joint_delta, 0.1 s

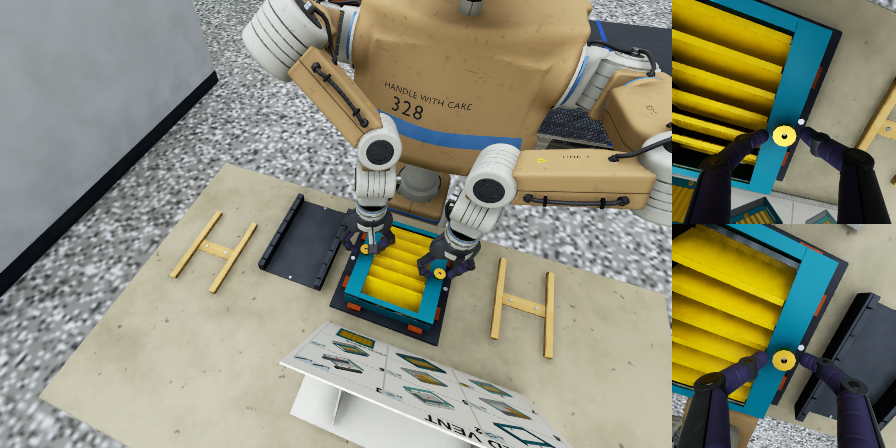R joints 119 -6 -128 107 -43 16 -89, 323 -66 75, 0 1 -100, 33 -94 0, 33, tips 0 -25 146, 0 25 146. L joints 104 8 -109 110 -69 6 120, 325 106 74, 0 0 -100, -33 94 0, 34, tips 0 26 146, 0 -25 147. Torso joints 537. Base. Camera 709 12 740, -53 -21 -82, -36 93 -1

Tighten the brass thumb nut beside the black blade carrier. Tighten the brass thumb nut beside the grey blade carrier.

R503495498500502501204491t500505500i500496500 L485505520497477493789490t500495500i500505500 B500500500
